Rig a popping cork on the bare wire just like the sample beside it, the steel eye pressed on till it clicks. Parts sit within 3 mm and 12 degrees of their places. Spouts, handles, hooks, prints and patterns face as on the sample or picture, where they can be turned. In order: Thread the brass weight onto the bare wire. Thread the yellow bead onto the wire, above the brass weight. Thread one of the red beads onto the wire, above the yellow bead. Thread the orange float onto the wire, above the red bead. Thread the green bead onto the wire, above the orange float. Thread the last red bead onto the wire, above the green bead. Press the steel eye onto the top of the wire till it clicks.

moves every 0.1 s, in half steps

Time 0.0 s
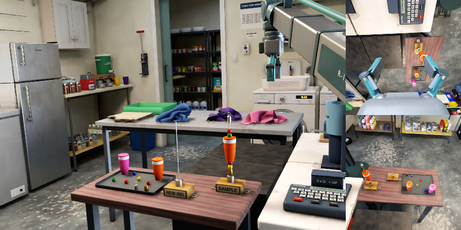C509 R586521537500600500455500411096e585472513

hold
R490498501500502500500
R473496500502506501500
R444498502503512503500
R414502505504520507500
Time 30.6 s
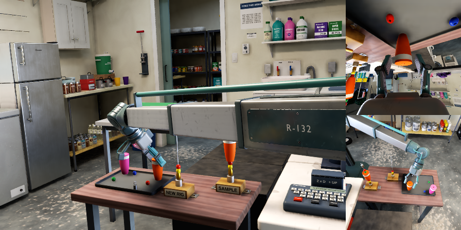C509 R482592555548582531446500584058e469542517

hold
R500502500500500500476
hold
R500500500
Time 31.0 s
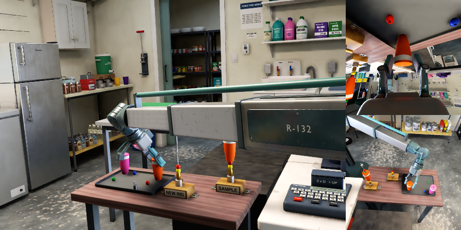C509 R482592555548582531446500584044e469543517

hold
hold
hold
R500500500500500500494
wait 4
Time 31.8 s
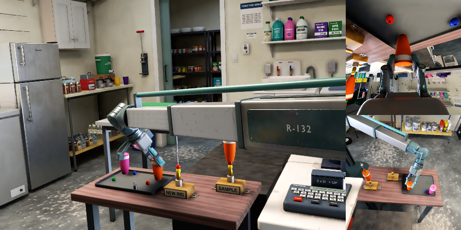C509 R482592555548582531446500584038e469543517

hold
hold
R500484500
R501464498
R505434494
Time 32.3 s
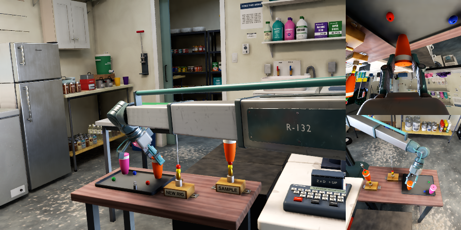C509 R482589555548582531446500584038e469541517

R509408487
R512386478
R517374468
R523368458
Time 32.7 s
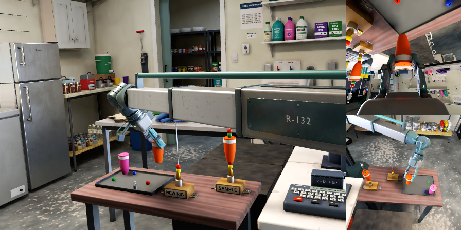C509 R484572552548582531446500584038e471527514

R527368450
R531372443500500500500
R533374438
R537378430
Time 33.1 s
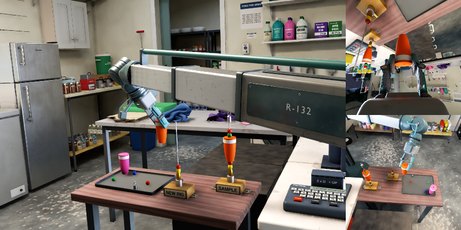C509 R489551543548582531445500584038e476509506

R540382425
R543390420
R544396418
R544412418
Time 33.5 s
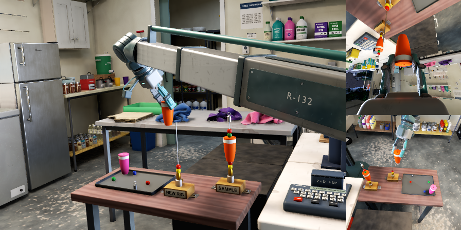C509 R496534531548582532445500584038e482493494

R540430425
R532462440
R521486460
R512500478
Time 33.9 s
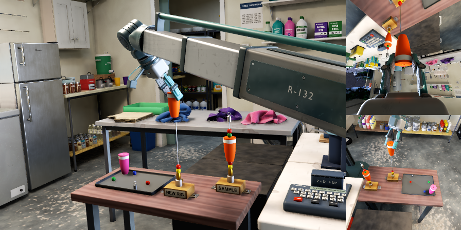C509 R501527521548582532445500584038e488486484

hold
hold
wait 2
R500510500
R502520499
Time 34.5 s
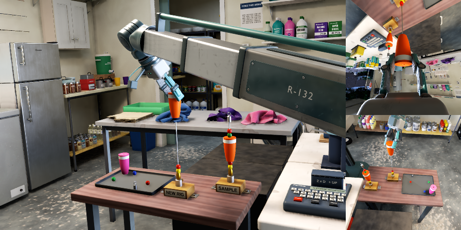C509 R501528521548582531446500584038e488487483

R502526499
R502526499
R500526500
R500530500
